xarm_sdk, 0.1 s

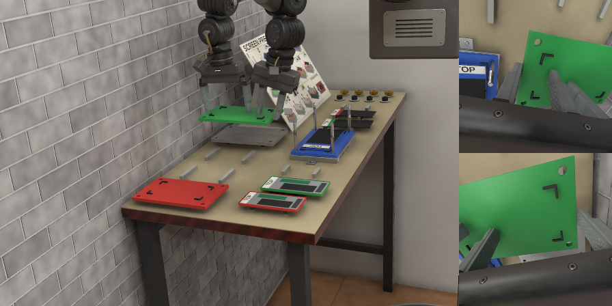R 538 -4 139, -6 0 -100, 100 -6 -6, 110. L 415 22 138, 27 -1 -96, 96 -6 27, 38. Base. Camera -75 1386 569, 38 -86 -35, -92 -38 -9
right.set_servo_cartesian([538.0, -4.1, 139.0, -176.7, 0.3, 86.6])
right.set_gripper_position(850)
left.set_servo_cartesian([414.8, 22.2, 138.2, 164.1, -0.2, 86.4])
left.set_gripper_position(290)
base.move(0.0, 0.0, 0.0)

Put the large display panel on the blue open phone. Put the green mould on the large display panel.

right.set_servo_cartesian([534.5, -2.9, 137.9, -175.7, 0.2, 86.9])
left.set_servo_cartesian([420.6, 21.8, 139.1, 163.0, -0.1, 86.6])
left.set_gripper_position(277)
base.move(-19.2, 0.6, -3.3)
